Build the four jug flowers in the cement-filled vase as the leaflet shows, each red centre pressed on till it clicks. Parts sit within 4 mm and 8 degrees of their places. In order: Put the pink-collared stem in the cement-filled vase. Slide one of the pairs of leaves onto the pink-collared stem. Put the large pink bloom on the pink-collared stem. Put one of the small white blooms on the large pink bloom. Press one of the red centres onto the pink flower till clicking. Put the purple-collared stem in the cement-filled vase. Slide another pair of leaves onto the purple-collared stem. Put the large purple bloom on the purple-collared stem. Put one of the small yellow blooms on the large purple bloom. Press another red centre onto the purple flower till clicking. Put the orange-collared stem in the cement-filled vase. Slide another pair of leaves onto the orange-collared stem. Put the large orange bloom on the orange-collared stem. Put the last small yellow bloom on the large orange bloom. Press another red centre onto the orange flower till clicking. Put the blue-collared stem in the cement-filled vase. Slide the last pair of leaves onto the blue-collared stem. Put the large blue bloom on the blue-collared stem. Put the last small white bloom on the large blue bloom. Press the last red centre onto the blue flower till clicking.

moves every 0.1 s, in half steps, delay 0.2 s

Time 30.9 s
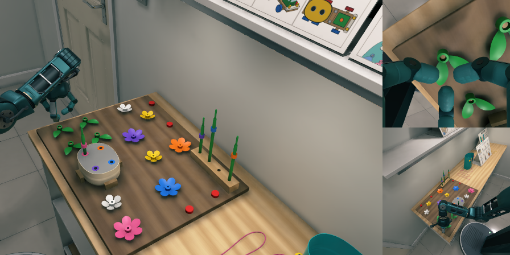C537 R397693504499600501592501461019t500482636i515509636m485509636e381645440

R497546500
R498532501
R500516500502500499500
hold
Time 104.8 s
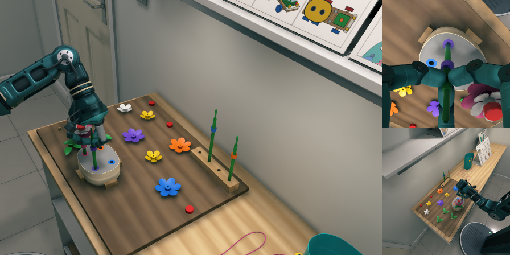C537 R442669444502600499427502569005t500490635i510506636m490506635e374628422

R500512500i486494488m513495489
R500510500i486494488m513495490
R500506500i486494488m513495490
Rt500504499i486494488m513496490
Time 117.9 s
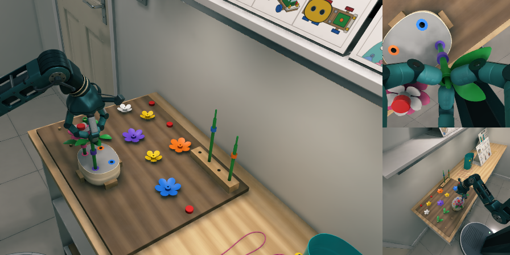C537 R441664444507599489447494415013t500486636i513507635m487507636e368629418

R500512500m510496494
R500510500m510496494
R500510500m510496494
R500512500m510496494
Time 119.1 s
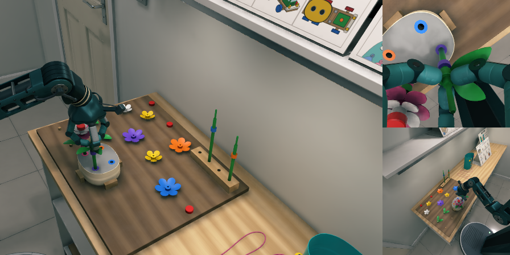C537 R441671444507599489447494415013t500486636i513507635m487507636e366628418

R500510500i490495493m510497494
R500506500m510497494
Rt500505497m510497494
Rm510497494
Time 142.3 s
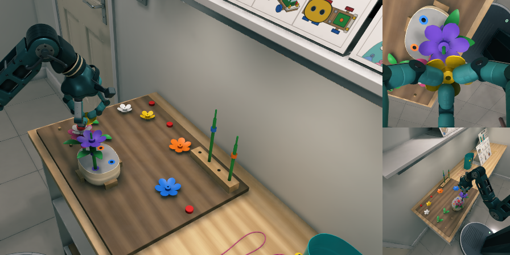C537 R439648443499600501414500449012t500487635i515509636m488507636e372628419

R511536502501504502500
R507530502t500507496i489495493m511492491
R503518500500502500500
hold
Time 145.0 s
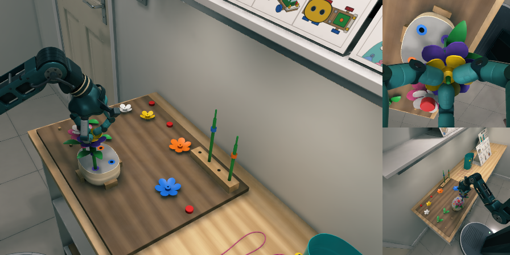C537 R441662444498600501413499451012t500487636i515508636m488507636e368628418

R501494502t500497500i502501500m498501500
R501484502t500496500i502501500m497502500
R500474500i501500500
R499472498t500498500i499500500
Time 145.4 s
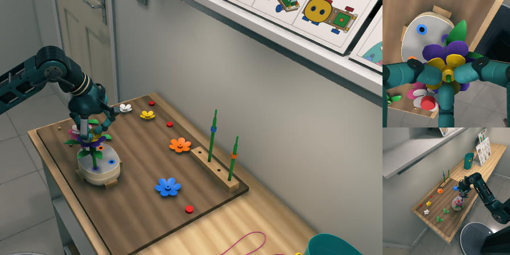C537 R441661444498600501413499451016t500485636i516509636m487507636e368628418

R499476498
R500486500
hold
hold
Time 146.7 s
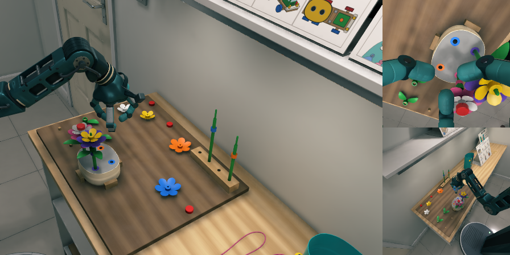C537 R457659456502600502417502444029t500477637i519511636m480512636e385627424

R566502588504488492500
R563500593504488492500
R557494595506488491500
R551490597506488491500
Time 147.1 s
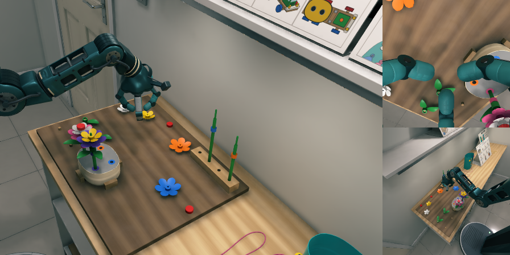C537 R473660474506600505423507437029t500477637i519511636m480512637e399622433

R545486599504488492500
R539482601504488492500
R532480601506488491500
R523480593507490492500
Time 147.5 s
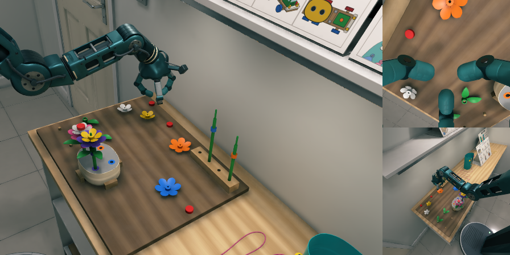C537 R484658495510599508429513431029t500477637i519511636m480512637e410613444

R514482572504492495500
R507486550502494496500
R504492525
hold
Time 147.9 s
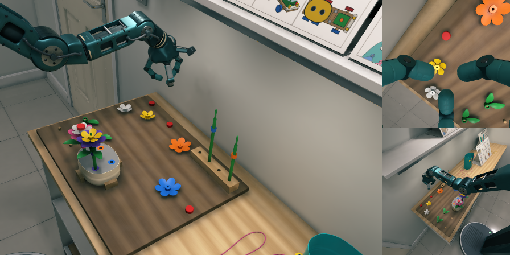C537 R490654515514598511435518426029t500477637i519511636m480512637e417603455

hold
R499500498
hold
R500504500
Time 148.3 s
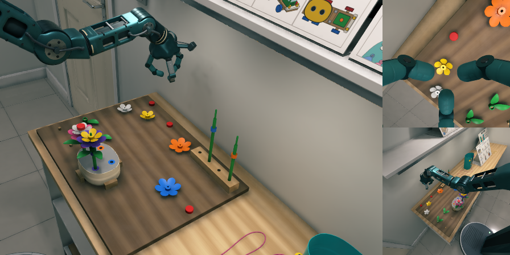C537 R490653518515598512436519425029t500477637i519511636m480512637e418601457

R500512500e499514498
R500524500e499528498
R500538500e499540498
R500546500e500544500
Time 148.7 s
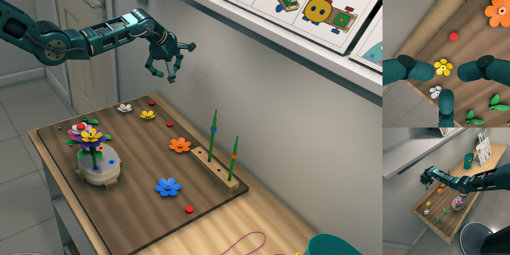C537 R490654518515598512436519425029t500477637i519511636m480512637e418602457

R500556500e499546498
R500554500e499544498
R500546500e499542498
R500540500e499542498
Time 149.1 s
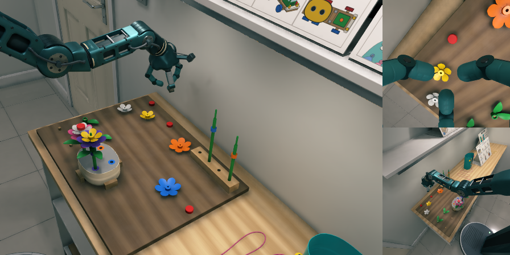C537 R490665518515598512436519425029t500477637i519511636m480512637e418611457

R500540500e499542498
R500540500e500542500
R500540500e500542500
R500542500e500542500
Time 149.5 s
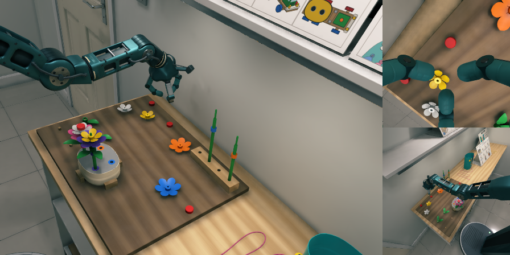C537 R490673518515598512436519425029t500477637i519511636m480512637e418620457

R500542500e500542500
R500540500e500542500
R500540500e500542500
R500538500e500542500
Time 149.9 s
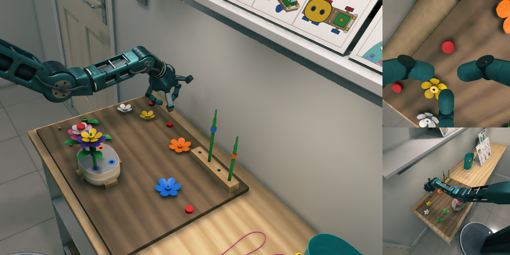C537 R490684518515598512436519425029t500477637i519511636m480512637e418629457

R500530500e500542500
R500514500e500528500
R500504500
hold
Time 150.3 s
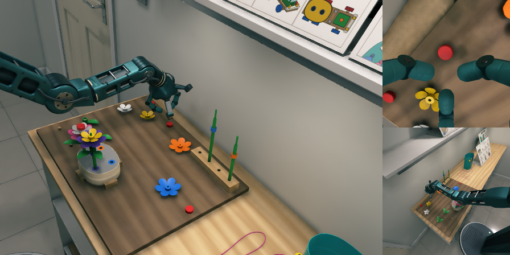C537 R490691518515598512436519425029t500477637i519511636m480512637e418638457

hold
hold
R504520502502500499500
R509540506
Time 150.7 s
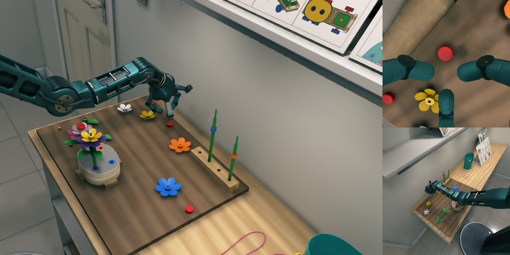C537 R490692518515598512436519425029t500477637i519511636m480512637e418640457

R510552507
R510554507
R508546507
R505530504
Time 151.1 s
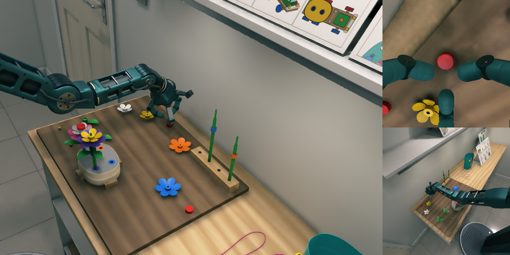C537 R491699519515598513436519425029t500477637i519511636m480512637e420637458

R501514502
hold
hold
R500500500t500504500i498499500m503498500
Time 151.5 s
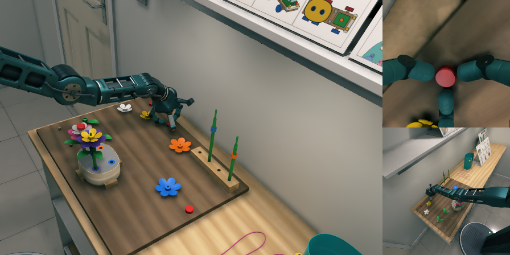C537 R493706520515598513436520425029t500477637i519511636m480512637e423632461

Rt500506500i496498500m505497500
hold
Rt500504500i496498500m505497500
Rt500499500i499500500m505497500
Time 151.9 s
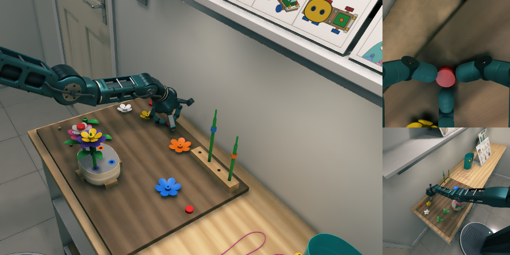C537 R493706520516598513437520425022t500481637i517510636m483510637e423632461

Rt500504496i493496495m508496494
Rt500511492i485491489m514492488
Rt500512492i484491488m514492488
R500498500t500511492i486491489m513492489
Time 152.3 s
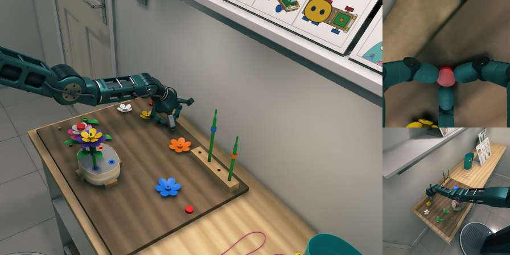C537 R493706520516598513437520425019t500482636i516509636m486508637e423632461

R499486498
R496472495i485491489
R494466495t500512492i485491488m514492488
R494470495i484490488
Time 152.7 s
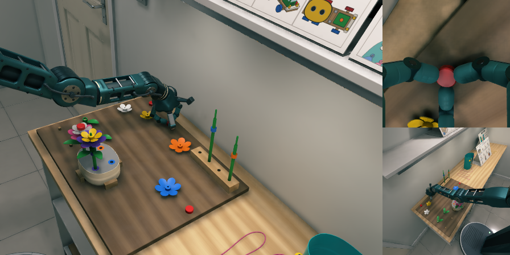C537 R493704520516598513437520425018t500482636i516509636m486508636e422634460

R496482498t500512491m515491487
Rt500513491i484490487
Ri483489487
Rt500513490i483489486m516490486
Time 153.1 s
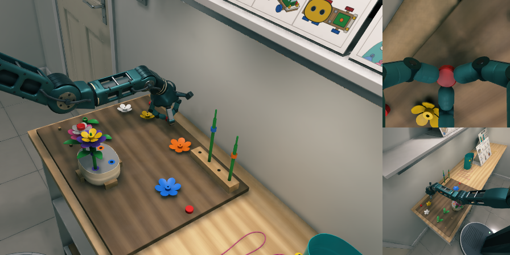C537 R491698519516598513436520425018t500482637i516509636m486508636e419638458

R500498500t500514490i483489486
R500492500i482489485m517490485e502490499
R500482500t500514489i482488485e502480499
R500468500i482488485m517489484e502466499
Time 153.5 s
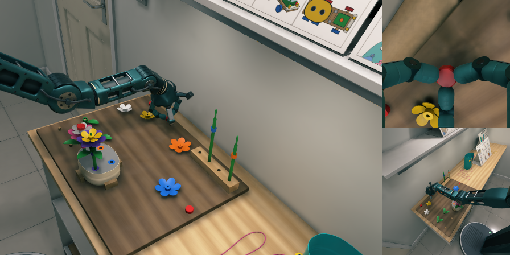C537 R491698519516598513436520425018t500482637i516509636m486508636e420638458

R500458500t500515489i481488484m518489484e500460500
R500448500i481488484e499458498
R499450498i481487484e499460498
R499452498i481487484e500458500
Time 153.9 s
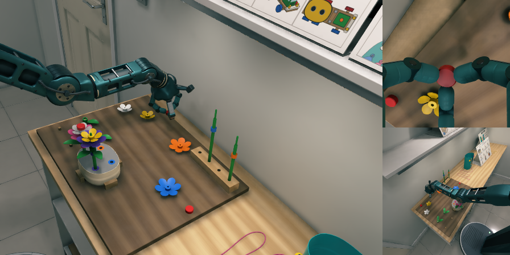C537 R492691519516598513437520425018t500482637i516509636m486508636e420631458

R500456500t500515488i481487484e502456499
R501458502i481487484e503456500
R500460500i481487484e502458499
R500458500i481487484e500458500
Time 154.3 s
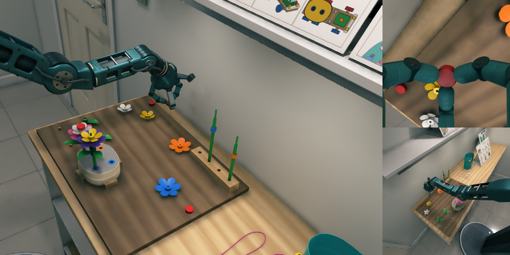C537 R492680519516598513437520425018t500482637i516509636m486508636e419622458

R500460500i481487484e500458500
R500458500i481487484e500458500
R500458500i481487484e500458500
R500458500i482487484e500458500
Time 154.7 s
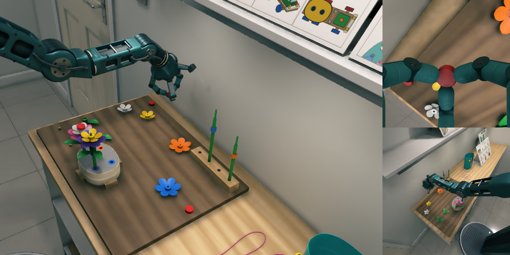C537 R492671519516598513436520425018t500482637i516509636m486508636e420613458

R500460500i482487484m518489483e500458500
R500464500i482487484m518489483e502458499
R500474500i482487484m518489483e503460500
Ri482487484m518489483e502478499
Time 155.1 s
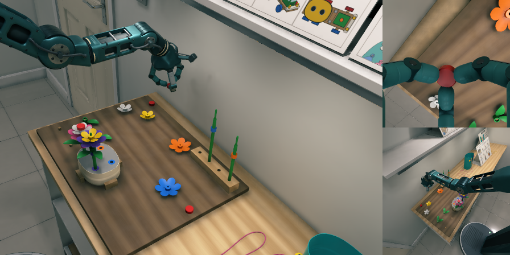C537 R492662519516598513437520425018t500482637i516509636m486508636e420604458

Ri482487484m518489483
Ri482486484m518489483
Ri482486484m518489483
Ri482486484m518489483
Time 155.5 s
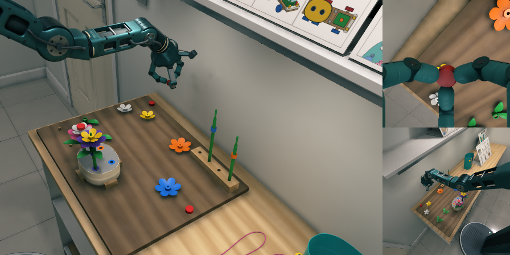C537 R492660519515598513437520425018t500482637i516509636m486508636e420599458

R499498498i482486484m518489483
R489496486i482486484m518489483
R477494467i482486484m518489483
R462492443i482486484m518489483
R449488426i482486484m518489483
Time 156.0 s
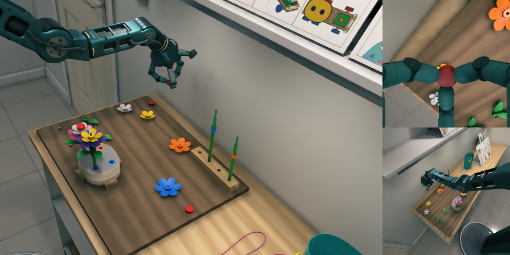C537 R491660518516598513437520425018t500482637i516509636m486508636e419601457

R439486413502498499500i482486484m518489483
R438486409i482486484m518489484
R436488408500498500500i482486484m518489484
R437488410500500500500i482486484m518489484
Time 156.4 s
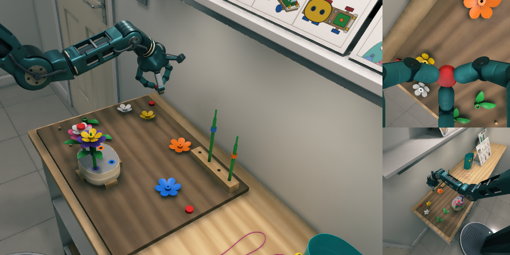C537 R481657503517598514437521425018t500482637i516509636m486508636e407615445

R438488409499500498500i482486484m518489484
R440488410499498498500i482486484m518489484
R437488410500498500500i482486484m518489484
R437488410500498500500i482486484m517489484
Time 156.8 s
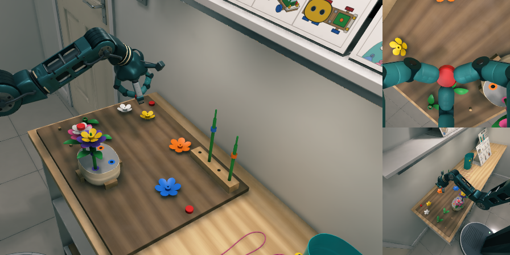C537 R467655483518597514438523425018t500482637i516509636m486508636e391624431

R438488409502500499500i482486484m517489484
R438488409i482486484m517489484
R439488413500498500500i482486484m517489484
R444488419i482486484m517489484
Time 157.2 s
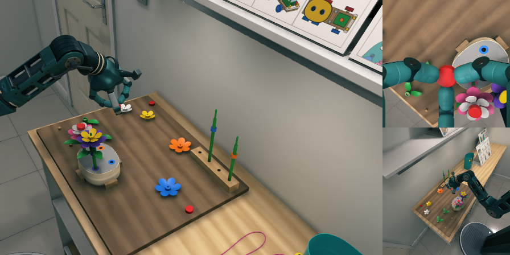C537 R454652464520597516439525425018t500482637i516509636m486508636e375628421

R456492435i482486484m517489484
R471494455i482485484m517489484
R486498475i482485484m517489484
Rt500516488i482485484m517489484
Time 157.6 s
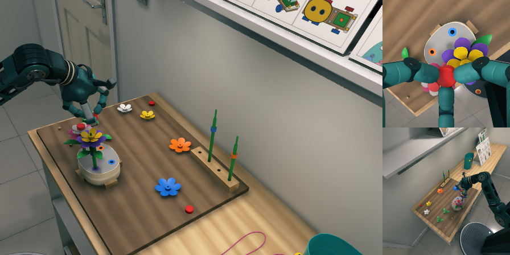C537 R442649447520596517440526425018t500482637i516509636m486508636e361628418

Ri482485484m517489484
R500500500i482485484m517489485
Ri482485484m517489485
R502514499499502498500i482485484m517489485
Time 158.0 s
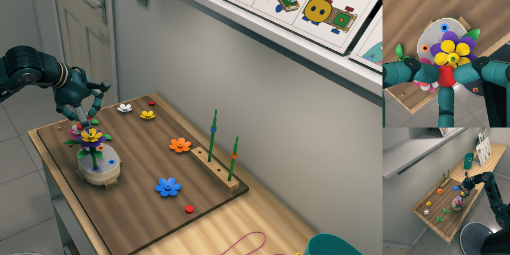C537 R440649443520597516440525424018t500482637i516509636m486508636e359628418

R506530498i482485484m517489485
R506536498499502498500i482485484m517489485
R504532499i482485484m517489485
R501522502i482485484m517489485
